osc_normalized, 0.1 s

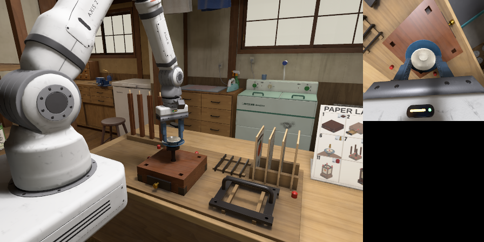R 489 -26 175, 0 0 -100, -84 54 0, 56. Base. Camera -166 -444 482, 83 48 -30, 50 -87 -2

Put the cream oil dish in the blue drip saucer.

[0.005, -0.001, -0.009, 0.000, 0.000, 0.000, 0.16, 0.000, 0.000, 0.000]
